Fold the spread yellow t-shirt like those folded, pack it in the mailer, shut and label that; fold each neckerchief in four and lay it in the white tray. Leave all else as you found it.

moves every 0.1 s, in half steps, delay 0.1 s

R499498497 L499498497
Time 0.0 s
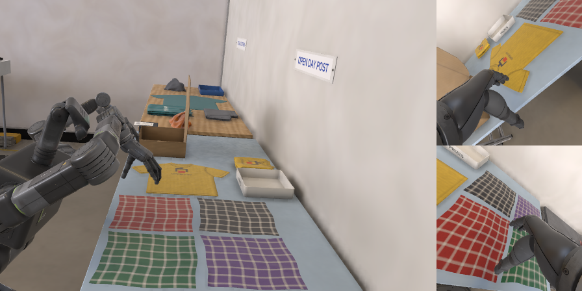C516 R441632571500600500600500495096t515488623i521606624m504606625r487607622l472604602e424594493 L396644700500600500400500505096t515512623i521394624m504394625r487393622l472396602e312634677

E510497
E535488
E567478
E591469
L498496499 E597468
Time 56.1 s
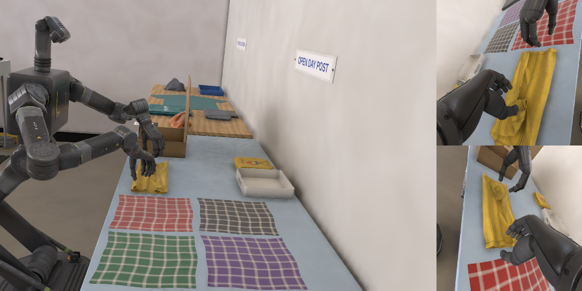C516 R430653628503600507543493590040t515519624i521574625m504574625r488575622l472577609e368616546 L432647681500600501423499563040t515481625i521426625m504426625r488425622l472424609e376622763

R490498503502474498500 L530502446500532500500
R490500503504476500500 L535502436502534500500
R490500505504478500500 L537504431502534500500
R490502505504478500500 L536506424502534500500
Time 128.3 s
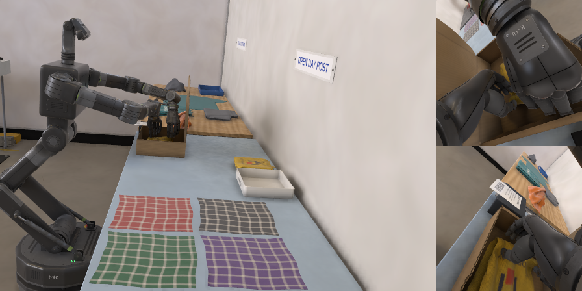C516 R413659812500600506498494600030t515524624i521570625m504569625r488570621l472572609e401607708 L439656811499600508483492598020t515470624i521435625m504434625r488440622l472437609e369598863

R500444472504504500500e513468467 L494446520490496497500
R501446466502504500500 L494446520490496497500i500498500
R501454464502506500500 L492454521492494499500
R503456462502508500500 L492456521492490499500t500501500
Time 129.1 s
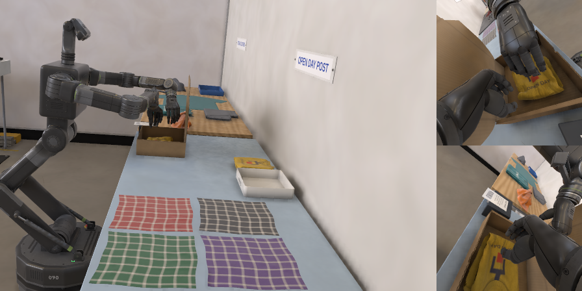C516 R415641799501599511506489599030t515524624i521570625m504569625r488570621l472572609e404598693 L436638819502600496473505596026t515474624i521433625m504433626r488433622l472430609e360593871

R510468451502508500500 L482468523492490497500
R512470449502508500500 L482470523494488497500
R513472445502510500500e492484447 L480474522494488497500
R513476445504508500500e490486447 L482476523492488497500
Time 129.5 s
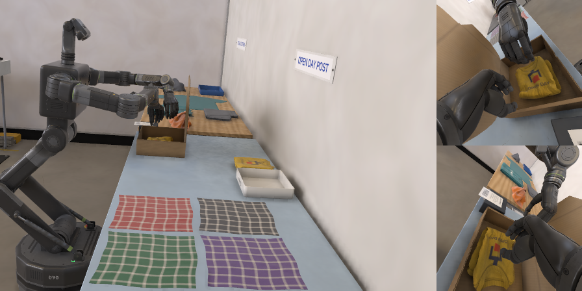C516 R417635789502599512512488599030t515524624i521570625m504569625r488570621l472572609e404595684 L433633824504600491465510593026t515474624i521433625m504433626r488433622l472430609e354591876

R510482453502506500500 L485482517494492499500
R507490466502504500500 L487490511496494500500
R502494482 L494494505
hold
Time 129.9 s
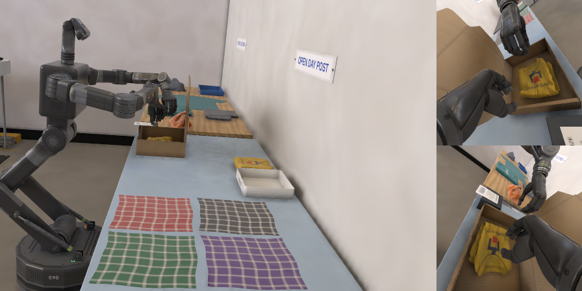C516 R420632781502599514516486598030t515524624i521570625m504569625r488570621l472572609e402593675 L430630827506599487460514591026t515474624i521433625m504433626r488433622l472430609e348590879

R498498498 L498498498
hold
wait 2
R499486492500508498500t500496500i500503500m500504500r500504500l500504500 L499498492502502500500t500496500i500503500m500504500r500504500l500504500
R499472484502516498500t500495500i500505500m500505500r500505500l500505500 L501500486504504500500t500495500i500505500m500505500r500505500l500505500
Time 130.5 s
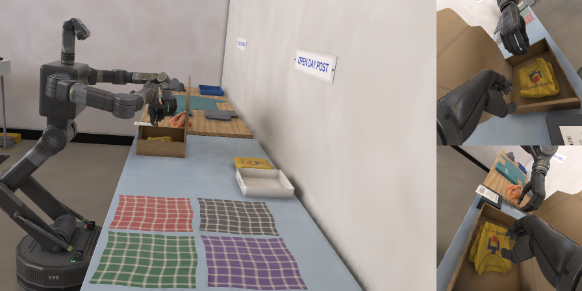C516 R420632781502599514516486598030t515524624i521570625m504569625r488570621l472572609e402593674 L430630827506599487460514591026t515474624i521433625m504433626r488433622l472430609e347591879

R502454476502524498500 L504504478508506503500t500495500i500505500m500506500r500505500l500506500
R505446470504530498500 L504508474510506503500t500495500i500505500m500506500r500506500l500506500
R506440472504532498500 L504510472510508503500t500495500i500505500m500506500r500505500l500506500
R508438473504534498500 L504512474510508503500t500495500i500505500r500504500
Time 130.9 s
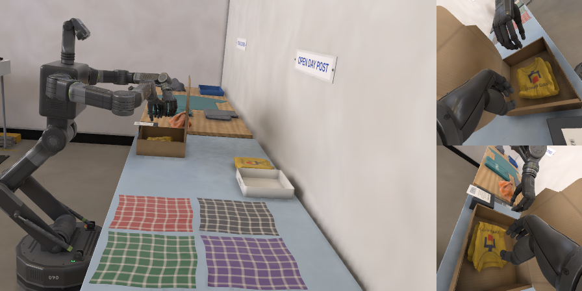C516 R420625777505599515530484594039t515520625i521574625m504574625r488575622l472576609e401589670 L431631824504600491463509592014t515468624i521438625m504440626r488439622l472437609e351590877

R510436479502532498500 L506512474510508503500t500496499i500502499m500502499
R512438481502532498500 L504514476510508503500t501489496i500506498m500504498e525494484
R511436485504532498500 L504514474510508503500t500498500i500501500m500501500
R511438487504534498500e500456504 L504514476510508503500t501495499i500503500m500501500
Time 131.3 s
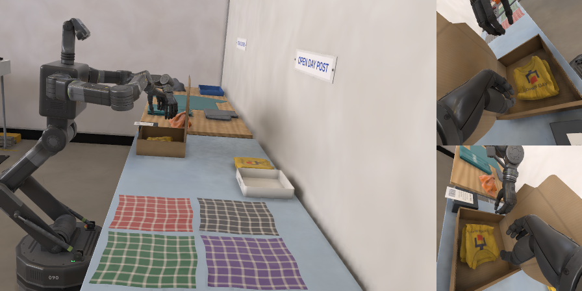C516 R423613773510598515550482584040t515519624i521575625m504574625r488575622l472577609e400582667 L432634820501600498468502595001t515461623i521444624m504445625r488443622l472441609e356590874

R511436493502534496500 L504516476510508503500t501491497i499505498m500502499
R512434497502534496500 L504518478510508503500t500504501i500499500m500498500
R516432501502532496500 L504520476512506503500i500498501m500498501
R520428502502532498500 L504522474512506501500
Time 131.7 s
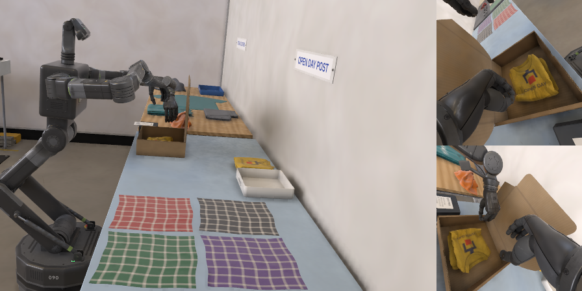C516 R426600771515598515568479570040t515519625i521575625m504574625r488575622l472577609e401574669 L433638816499600504474496596000t515457622i521445624m504446624r488443622l472441609e361590871

R522428502500534498500 L504524474512506501500
R524428502502534496500 L502526476512506501500
R528428502502534496500 L502528478512506503500
R532430503502532496500e495450540 L502528480510506503500
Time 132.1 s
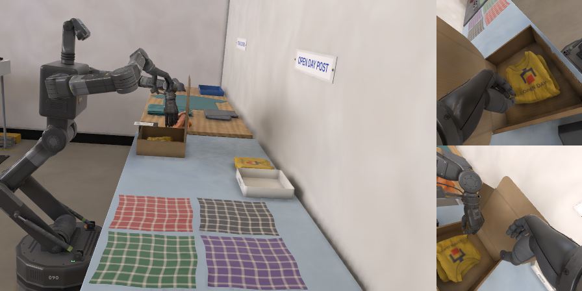C516 R431586772520597512582477552040t515519625i521575625m504574625r488575622l472577609e401564676 L435643811498599513478487597004t515462624i521444625m504444625r488443622l472441609e366591866

R534436503500532496500e492448545 L502528482510506503500
R538440503500532496500 L501530486512506501500
R546444506500530498500 L501530492510504501500
R556448507500524498500 L500530496506504501500
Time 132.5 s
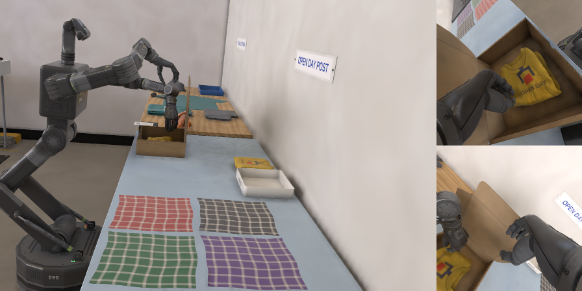C516 R438574773524597508591475532040t515519625i521575625m504574625r488575622l472577609e399555685 L435649809496598520482479596004t515463624i521444625m504444625r488443622l472441609e371592862

R570452508500520498500 L500534498504502500500e507506491
R580454507500520498500 L500534498504500500500
R576464506500518498500 L500534498504500500500
R564480505500516498500 L498534500504500500500
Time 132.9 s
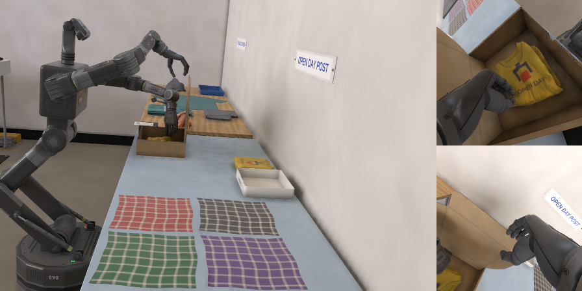C516 R452564775525597504595475517040t515519624i521575625m504574625r488575622l472577609e398550696 L436656808496597524484476596004t515463624i521444625m504444625r488443622l472441609e372594860

R548512504500510498500 L497534506
R532544501 L497530514
R516560497e513528491 L497526516
R508552497 L497518512
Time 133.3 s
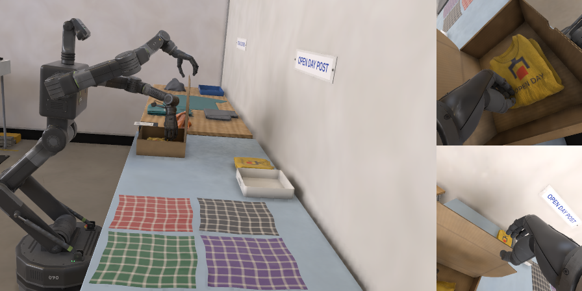C516 R463566777525597502596475510040t515519624i521575625m504574625r488575622l472577609e398551703 L436664810495597525484474595004t515463624i521444625m504444625r488443622l472441609e372597860

R500530496
hold
hold
hold
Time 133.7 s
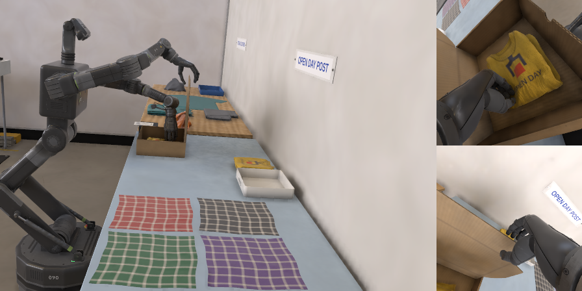C516 R464573777526597502596474510040t515519625i521575625m504574625r488575622l472577609e400555701 L436666811495597525484474595004t515463624i521444625m504444625r488443622l472441609e371598860

R498502498t500504500i500498500m500497500r500497500l500496500 L498500500
R498504498t500507500i500496500m500495500r500495500l500494500 Lm500499500
Rm500495500r500495500l500494500
Rt500505500i500496500m500495500r500495500l500495500
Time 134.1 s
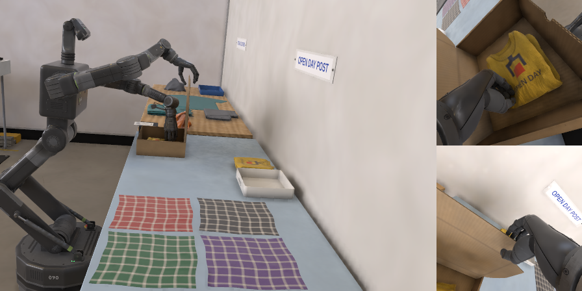C516 R464574777526597502596474510032t515524625i521572625m504570625r488571622l472572609e400555701 L435666812495597525484474595004t515463624i521444625m504444625r488443622l472441609e371598860

Rt500504500i500496500m500495500r500495500l500495500
Rt500504500i500496500m500495500r500495500l501495500
Rt500504500i500496500m500495500r500495500l501495500
Rt500504500i500496500m500495500r500495500l500495500
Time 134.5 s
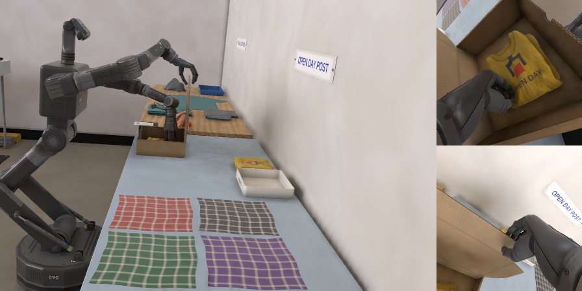C516 R464574777526597502596474510021t515529625i521567625m504564625r488565622l472565609e400555701 L435666812495597525484474595004t515463624i521444625m504444625r488443622l472441609e371598860

Rt500505500i500496500m500495500r500495500l500496500
Rt500505500i500496500m500495500r500495500l500495500
Rt500505500i500496500m500495500r500495500l500495500
Rt500505500i500496500m500495500r500495500l500495500
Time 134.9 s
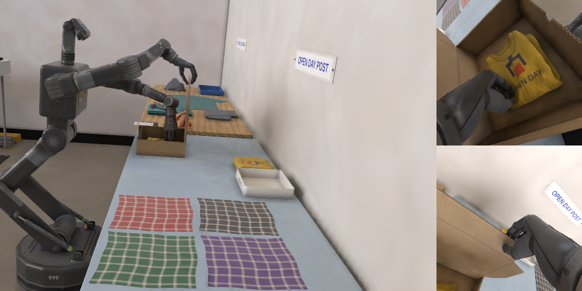C516 R464574777526597502596474510010t515535625i521562625m504558626r488558622l472559609e400555701 L435666812495597525484474595004t515463624i521444625m504444625r488443622l472441609e371598860

Rt500505500i500496500m500494500r500495500l500495500
Rt500502500i500496500m500495500r500495500l501500500
Rt500500499i500496500m500499499l501501500
Ri500495500m500500499r500500499 Lm500500501
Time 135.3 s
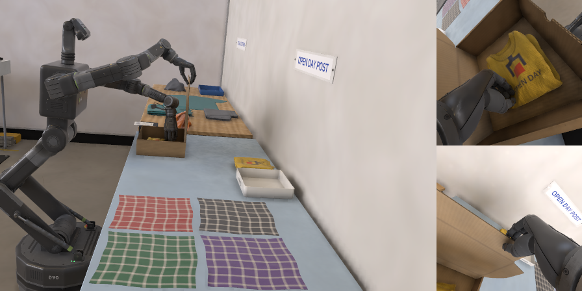C516 R464574777526597502596474510003t515537625i521557625m504553626r487553622l472556609e400555701 L435666812495597525484474595004t515463624i521444625m504444625r488443622l472441609e371598860

Ri500495500
Rr500499500
Rt500506498i500499499m500498499r500499500
R492498497503500494500t500510497i500498498m500497499 Lm500499500
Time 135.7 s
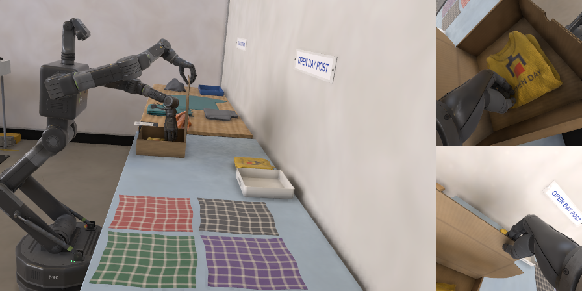C516 R464574777526597502596474510001t515536624i521552626m504553625r487553622l473557609e400555701 L435666812495597525484474595004t515463624i521444625m504444626r488443622l472441609e371598860

R484500497503500486500t501513496i500497498r500498499l500499500
R476500496502500478500i500496498 Li500500499
R474502496502500476500t501510497m500496498
R476504496502500476500r501497499
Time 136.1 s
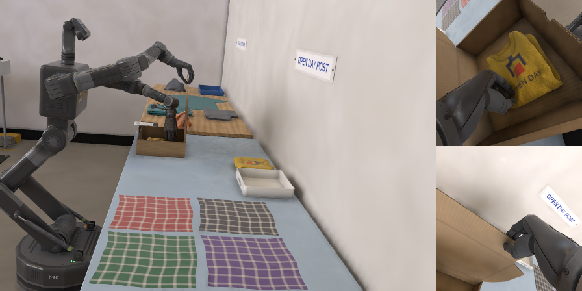C516 R461574777536593503593464510000t515539624i521553625m504553626r487554622l473557610e400555698 L435666812495597525484474595004t515463624i521444625m504444625r488443622l472441609e371598860

R476506496502500476500
R476508496502502476500 Lt500499500i500498500r500502500l501502500
R478510496502502478500 Lt500495499i500501500m500501500r500505500l501505500
R478514496502500476500e501504488 Lt501491497i500503499m500503499
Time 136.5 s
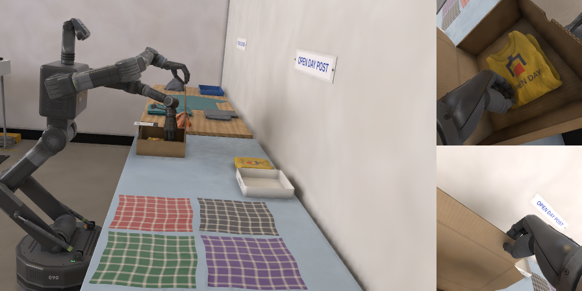C516 R457575776551586505585449509000t515538624i521553625m503553625r488554622l473558610e401556693 L435666812495597525484474595004t515462624i521443624m504444625r488444622l472442609e371598860

R480518496502500476500 Lt501491497l500503500
R480520496502502476500 Lt500495498
R484524497504502478500 Lt500499500i500501500
R486528497504502478500 Li500501500
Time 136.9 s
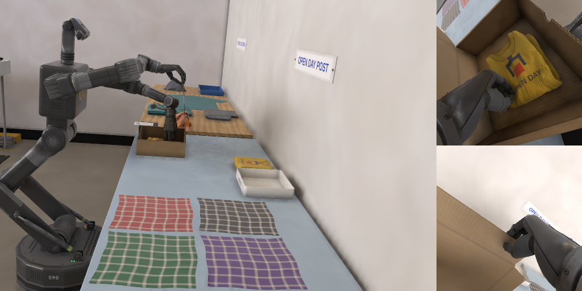C516 R454575776565576506575435508000t515539624i521554625m503553625r488554622l473559610e401557691 L435666812495597525484474595000t515456622i521445624m504446624r488448622l473446609e371598860

R486532497502500478500r500496498l501496499 Lt500501500i500501500
R488536497502502478500 Lt500501500r500501500l500501500
R490538495502502478500t501509497m501496498r500497499l500496499e505516506 Lt500502501i500500501m500499501
R496536498501502484500e505516508
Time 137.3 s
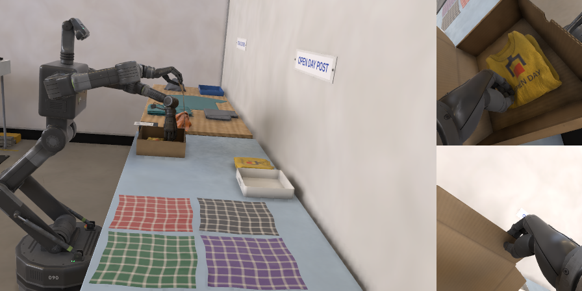C516 R450577776577564508563423507000t515541623i522555625m503554626r487555622l473560610e401559690 L435666812495597525484474595000t515457623i521445624m504447624r488448622l472447609e371598860

Li500499500
R506522499 Lr500501500l500501500
Lt500501500i500499500
hold
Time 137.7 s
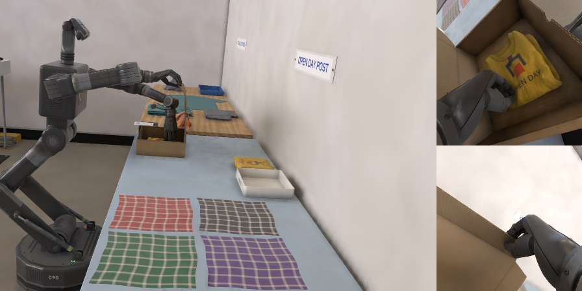C516 R450580775581559508558419506000t515542623i522555625m504555626r487556623l472558610e402561691 L435666812495597525484474595000t515458623i521445625m504446625r488449622l472448609e371598860

hold
R500522496501502488500
R496530496502502476500
R492536497502500472500 Lt500501500
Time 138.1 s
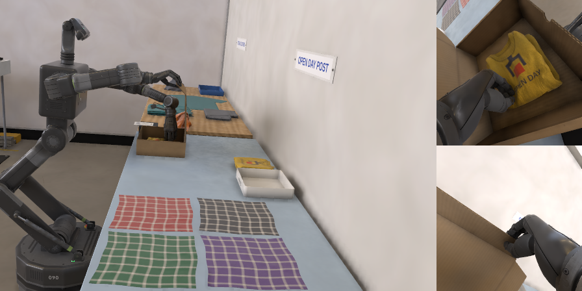C516 R450581775584554508554416506000t515542623i522555625m504555626r487556623l472557609e402561691 L435666812495597525484474595000t515459623i521444625m504446625r488450622l472448609e371598860

R494532497502500474500
R494532497502500476500e504520518
R496532498502500476500e504520520 Lt500501501
R496530498502500476500e507534515
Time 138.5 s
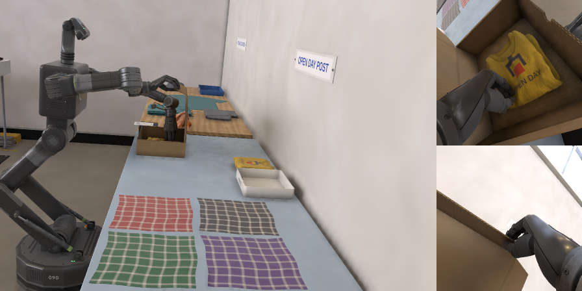C516 R448585775592537509537407504000t515542623i522555625m504555626r487555623l473556609e403566694 L435666812495597525484474595000t515460623i521445625m504446625r488450622l472448609e371598860

R498534498502502476500e511560509
R500528496502502476500e510566503
R502528498502502476500e506562504
R502526496502500476500e504560504
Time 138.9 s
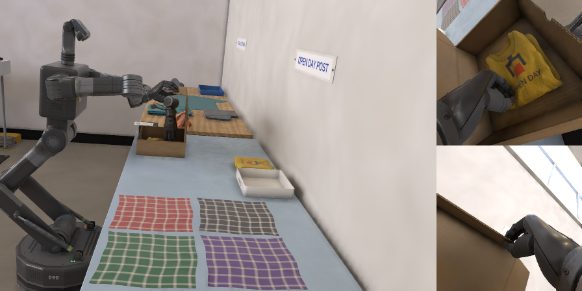C516 R448589775597521510520402502000t515541623i522555625m504555626r487555622l473556609e405575696 L435666812495597525484474595000t515460624i521445625m504446625r488450622l472448609e372599860

R502530498502500476500e502562504
R504530498502500476500e500564502
R506526499502502478500e498558504
R508528499502500482500e496552502
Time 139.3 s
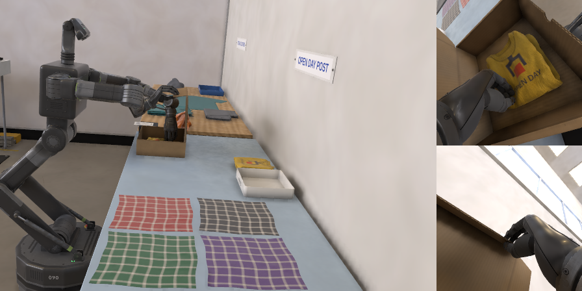C516 R448593775599503510503400500000t515541623i522555625m504555626r487555622l473556609e405586697 L435666812495597525484474595000t515460624i521445625m504446625r488450622l472448609e371598860

R508524499501500488500e496542502
R510522497e496534500
R510522499e496530500
Re498522500
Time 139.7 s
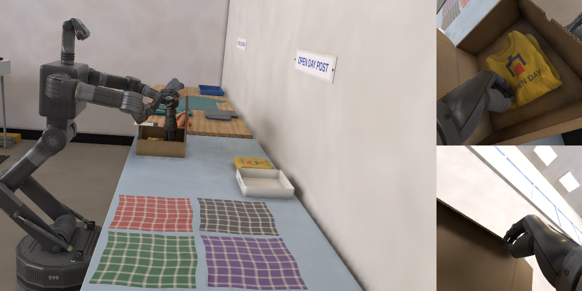C516 R450596775599495511495400499001t515540624i522556625m504557626r487555623l473556609e405594697 L435666812495597525484474595000t515460624i521445625m504446625r488450622l472448609e371598860

R504512496
hold
hold
hold
R500502498499502506500t500505498i499497499m500496498r500498499
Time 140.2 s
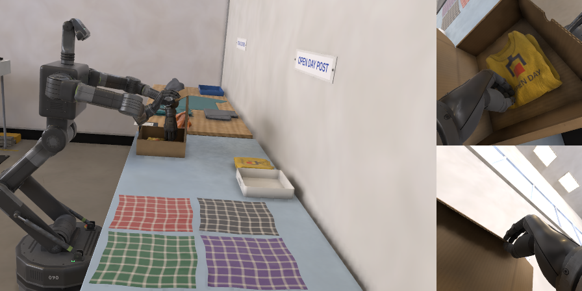C516 R450597775599495511495400499002t515540624i522556626m504558627r487556623l473556609e404596696 L435666812495597525484474595000t515460624i521445625m504446625r488450622l472448609e371598860

R498496498499502508500t499500500i500499500m500499500r500499500e499508492
R492488497499500508500t500499500i500501500m500501500r500501500l500501500e497510486
R488482495499500508500t500498500i500501500m500502500r500502500l500502500e497506484
R484474495499500508500t500497500i500502500m500502500r500502499l500503500e499502488
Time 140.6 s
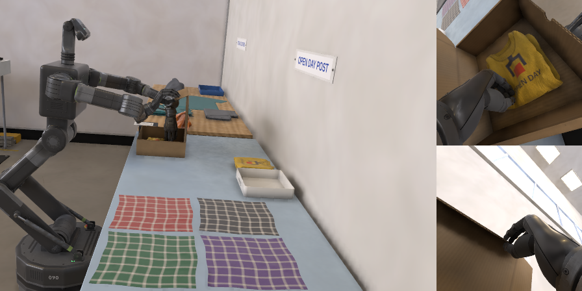C516 R449595775599498510498400500005t515539624i522558626m504559627r486557623l473557609e404597695 L435666812495597525484474595000t515460624i521445625m504446625r488450622l472448609e371598860

R484474497t500497500i500502499m500503499r500502499l500504500e499504490
R482478496499502506500t500491500i500507499m500508499r501507499l499510500e499508490
R482480494499502506500t500486501i500514499m500513499r501512499l500511500e499508492
R480484494499500506500t500482500i499520498m500515499r501521498l499516500e499508488
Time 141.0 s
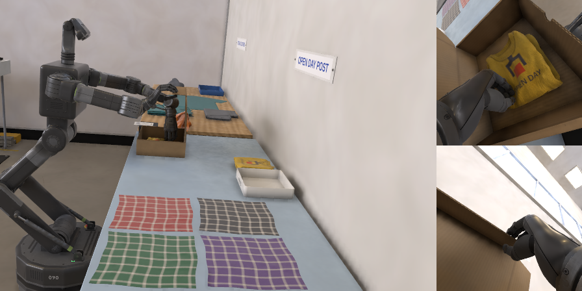C516 R446591775599503510503400500018t515532624i522565625m504566626r487564622l472565609e404597693 L435666812495597525484474595000t515460624i521445625m504446625r488450622l472448609e371598860

R479486492499496506500t500485500i499515499m500512499r502516498l499511501e497512484
R475490492499494506500i500506501m500506500r501508499l499511500e496514482
R475492490499494506500i500499501r500500501l501506499e496512480
R473490488499494506500l501503499e496506480
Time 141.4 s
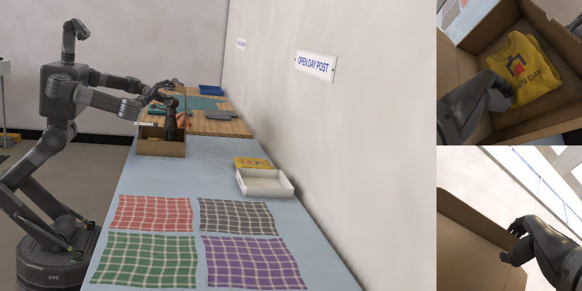C516 R442589774599507513507400501050t515515624i521581625m504580625r488582621l471581610e404600690 L435666812495597525484474595000t515460624i521445625m504446625r488450622l472448609e371598860

R473492486499494506500
R471494483499494506500
R471496483499496506500
R477496484499496506500
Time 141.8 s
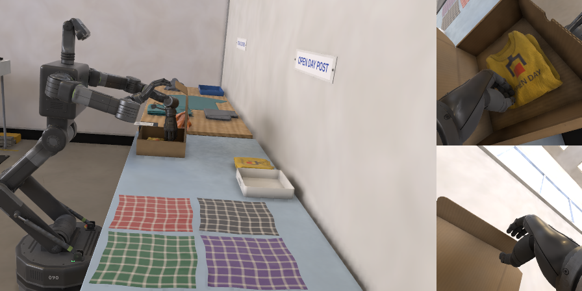C516 R437588772598512517511401502050t515514624i521579625m504580626r488580622l472582609e403600686 L435666812495597525484474595000t515460624i521445625m504446625r488450622l472448609e371598860

R483496489
R491498493
R494498496500500500500
hold
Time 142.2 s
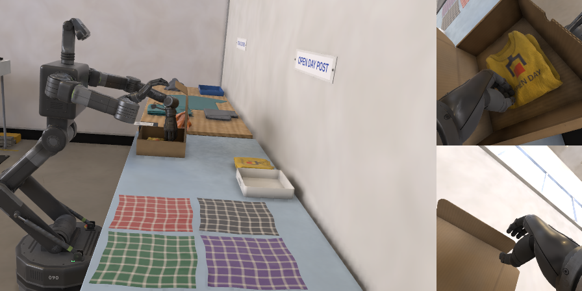C516 R434588770597514518514401503050t515514624i521579625m504580626r488580622l472582609e403601683 L435666812495597525484474595000t515460624i521445625m504446625r488450622l472448609e371598860

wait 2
L498482500498500498500t500502500i500497500m500498500r499498500l499498500
L498462502t500510501i500490501m500489501r499488501l498489501
L496440506494500499500t500519501i500482501m500483501r499478500l499480501
L493428509492498499500t500520500i500483500m500481500r501482500l501478500
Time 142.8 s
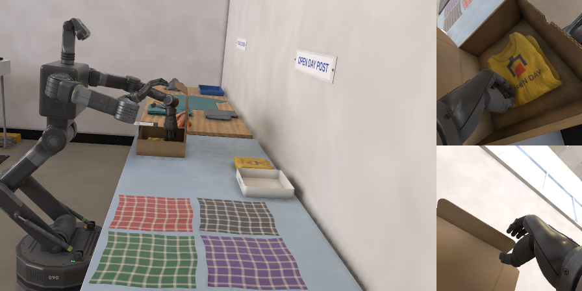C516 R434588770597514518514401503050t515514624i521579625m504580626r488580622l472582609e403601683 L435663812496597525484475595007t515464625i521441625m504442625r487446622l471444610e371597861

L489422517484496497500i500489500r501491499
L486420523476494496500r500492499l501492499e460480541
L483424533472492496500m500498500e454482544
L483426537472490496500
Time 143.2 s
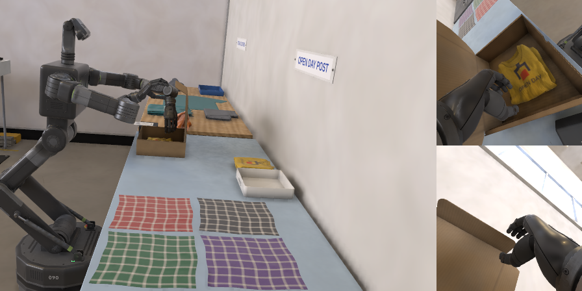C516 R434588770597514518514401503050t515514624i521579625m504580626r488580622l472582609e403601683 L434649815498599514481485597044t515483625i521424626m504424625r488427622l472422610e365593867

L483432537472488494500r500499500
L483438537472488494500
L483444537473486492500
L485446537475486492500
